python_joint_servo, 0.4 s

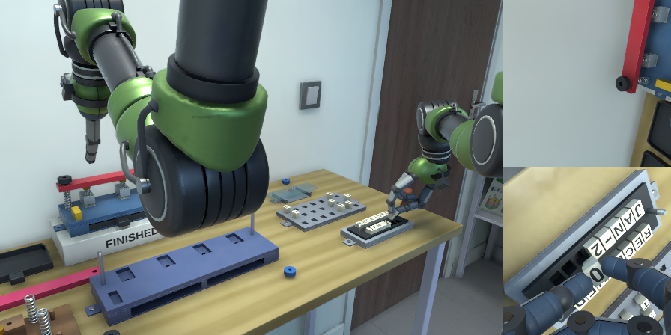R joints 43 -7 96 -9 -84 -102, 368 -412 60, 30 41 -86, 41 76 50, 0, tips 0 -4 143, 12 19 147, -12 -22 98. L joints 0 9 113 0 -105 0, 636 221 303, 83 0 -55, -55 0 -83, 126, tips 0 75 145, 12 -74 147, -12 -74 147. Torso joints 842. Base. Camera -135 384 471, 77 -55 -34, -58 -82 2
right.servo_j([0.744, -0.116, 1.683, -0.153, -1.464, -1.775])
right.gripper.move(0.000)
right.move_thumb(0.000, -0.004, 0.143)
right.move_index(0.012, 0.019, 0.147)
right.move_middle(-0.012, -0.022, 0.098)
left.servo_j([0.000, 0.153, 1.966, -0.003, -1.828, -0.002])
left.gripper.move(0.126)
left.move_thumb(0.000, 0.075, 0.145)
left.move_index(0.012, -0.074, 0.147)
left.move_middle(-0.012, -0.074, 0.147)
torso.move(0.842)
base.move(0.000, 0.000, 0.000)

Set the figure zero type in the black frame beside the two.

right.servo_j([0.765, -0.113, 1.640, -0.123, -1.416, -1.800])
right.move_thumb(0.000, 0.000, 0.141)
right.move_index(0.012, 0.010, 0.144)
